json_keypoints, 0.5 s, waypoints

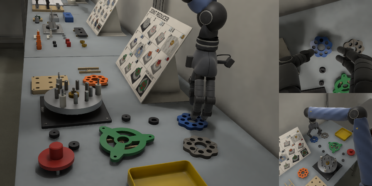R 763 -736 66, -1 -1 -100, -56 -83 1, 69, tips 0 -46 175, 15 45 176, -15 45 176. Base. Camera 141 -1259 450, 56 72 -41, 81 -58 8
{"arm": {"points": [763.9, -734.7, 186.1, 787.8, -699.3, 65.5, 738.3, -773.0, 66.8], "thumb": [0.0, -46.3, 174.6], "index": [15.2, 45.0, 176.2], "middle": [-15.2, 45.0, 176.0]}, "base": [0.0, 0.0, 0.000]}

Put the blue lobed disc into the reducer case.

{"arm": {"points": [772.4, -723.7, 178.4, 796.3, -687.4, 58.0, 747.3, -761.7, 58.7], "thumb": [0.0, -46.4, 174.6], "index": [15.2, 45.7, 176.4], "middle": [-15.2, 45.1, 175.9]}, "base": [0.0, 0.1, 0.001]}
